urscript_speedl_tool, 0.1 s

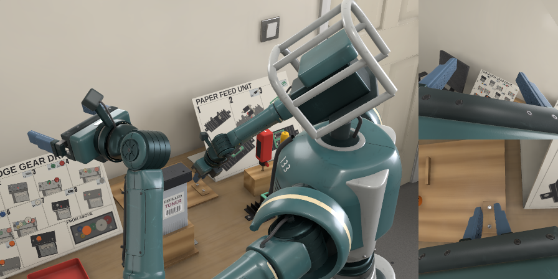R -37 1127 1620, -37 84 40, 73 0 69, 22. L -261 505 896, -77 11 63, 63 -7 78, 110. Base. Camera 1184, 0 52 86, 100 0 0

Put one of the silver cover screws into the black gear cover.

speedl(in_tool([-0.004, 0.003, 0.057, 0.00, 0.00, 0.00]), a=5) # right
rq_move(205) # right
speedl(in_tool([0.000, 0.000, 0.000, 0.00, 0.00, 0.00]), a=5) # left
rq_move(0) # left
set_base([0.000, 0.000, 0.00])
